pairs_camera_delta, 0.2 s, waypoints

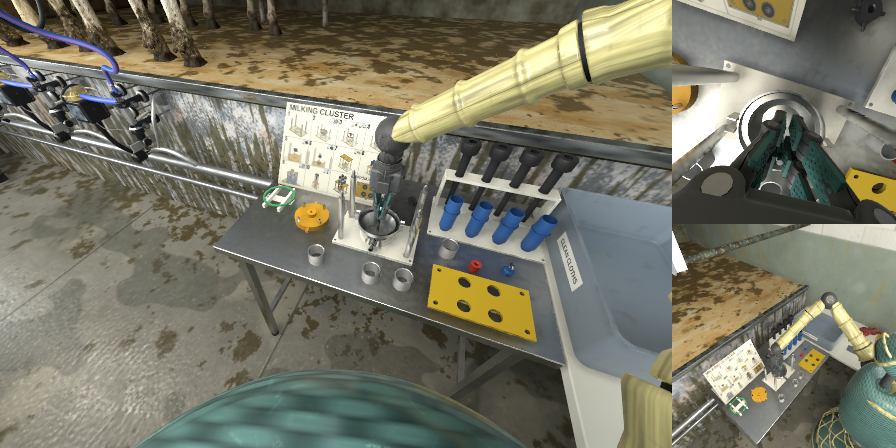R 135 -43 762, 0 71 71, 94 25 -25, 7. Camera 623, 0 -70 -71

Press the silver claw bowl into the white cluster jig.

position x=+0 y=+4 z=+4 rotation rx=-0.2 ry=-0.1 rz=+0.1 grip=-7
